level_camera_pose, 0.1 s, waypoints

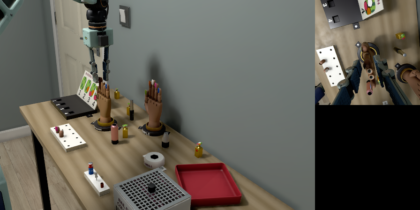R -208 371 1114, 1 100 2, 81 -2 59, 30. Base. Camera 575, 1 40 92, 100 -3 0
R448593529501600502581498559030 B500500500

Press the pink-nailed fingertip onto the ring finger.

R448590528501600502581498559030
